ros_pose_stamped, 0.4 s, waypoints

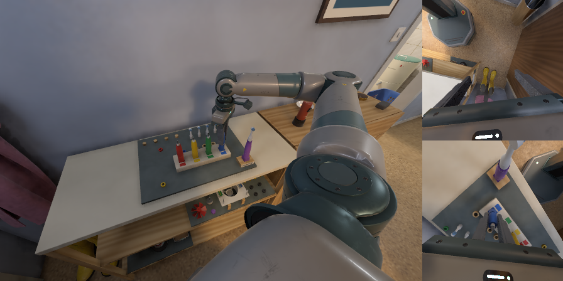R 447 -451 101, 0 0 -100, -34 94 0, 25. L 470 479 257, 0 0 -100, 0 100 0, 128. Base. Head -44 44. Camera 113 -57 594, 51 -50 -70, -70 -72 0
right_pose: {position: {x: 0.4472, y: -0.4506, z: 0.1006}, orientation: {x: -0.173, y: 0.985, z: 0.000, w: 0.002}}
right_gripper: {position: 0.0251}
left_pose: {position: {x: 0.4704, y: 0.4789, z: 0.2568}, orientation: {x: 0.000, y: -1.000, z: 0.000, w: 0.001}}
left_gripper: {position: 0.1280}
base: {forward: 0.0000, left: 0.0000, turn_left: 0.000}
head: {pan: -0.770, tilt: 0.769}

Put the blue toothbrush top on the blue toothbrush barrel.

right_pose: {position: {x: 0.4467, y: -0.4506, z: 0.0972}, orientation: {x: -0.143, y: 0.990, z: 0.000, w: 0.002}}
right_gripper: {position: 0.0000}
left_pose: {position: {x: 0.4703, y: 0.4789, z: 0.2568}, orientation: {x: 0.000, y: -1.000, z: 0.000, w: 0.000}}
